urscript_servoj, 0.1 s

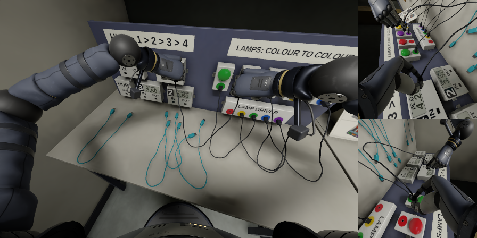R joints 92 74 -66 138 74 -60 -20, 469 -205 1076, 72 -19 -67, 26 97 0, 5, tips 15 32 124, 17 58 126, 7 45 63, -10 43 56, -22 42 51. L joints 90 37 -72 107 77 -52 -41, 576 12 1070, 73 -11 -67, 15 99 0, 4, tips 15 -34 124, 16 -60 125, 7 -45 63, -11 -43 56, -22 -42 51. Torso joints 613. Base. Head 0 48. Camera 129 0 1322, 67 0 -74, 0 -100 0
servoj([1.5986, 1.2876, -1.1568, 2.4106, 1.2857, -1.0453, -0.3441]) # right
rq_move(243) # right
set_thumb([0.015, 0.032, 0.124]) # right
set_index([0.017, 0.058, 0.126]) # right
set_middle([0.007, 0.045, 0.063]) # right
set_ring([-0.010, 0.043, 0.056]) # right
set_little([-0.022, 0.042, 0.051]) # right
servoj([1.5708, 0.6481, -1.2577, 1.8755, 1.3489, -0.9096, -0.7142]) # left
rq_move(246) # left
set_thumb([0.015, -0.034, 0.124]) # left
set_index([0.016, -0.060, 0.125]) # left
set_middle([0.007, -0.045, 0.063]) # left
set_ring([-0.011, -0.043, 0.056]) # left
set_little([-0.022, -0.042, 0.051]) # left
set_torso([0.613])
set_base([0.000, 0.000, 0.0000])
set_head([0.0007, 0.8381])

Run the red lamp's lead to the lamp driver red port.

servoj([1.5789, 1.4839, -1.1373, 2.4108, 1.4447, -0.9553, -0.5386]) # right
rq_move(255) # right
set_thumb([0.017, 0.048, 0.119]) # right
set_index([0.019, 0.041, 0.119]) # right
set_ring([-0.011, 0.043, 0.056]) # right
set_little([-0.021, 0.041, 0.051]) # right
servoj([1.6064, 0.5207, -1.3030, 1.8557, 1.2632, -0.9113, -0.5915]) # left
rq_move(255) # left
set_thumb([0.017, -0.050, 0.118]) # left
set_index([0.018, -0.044, 0.119]) # left
set_little([-0.022, -0.042, 0.050]) # left
set_base([0.000, 0.000, -0.0001])
